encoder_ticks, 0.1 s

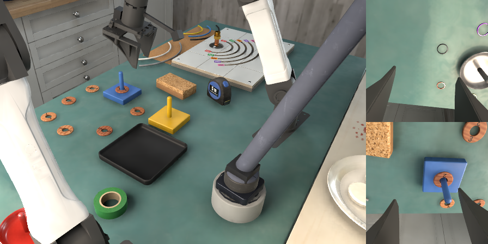R joints 22 26 73 66 90 -1, 435 -147 115, 23 10 -97, -39 92 0, 75. L joints 0 25 75 81 88 3, 397 295 117, -2 -3 -100, -6 100 -3, 75. Camera -198 400 505, 53 -61 -59, -74 -67 3
2301,2343,2881,2804,3071,2038,75,2044,2338,2896,2970,3052,2081,75

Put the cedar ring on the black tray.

2339,2366,2852,2787,3077,2037,75,2044,2338,2896,2970,3052,2081,75
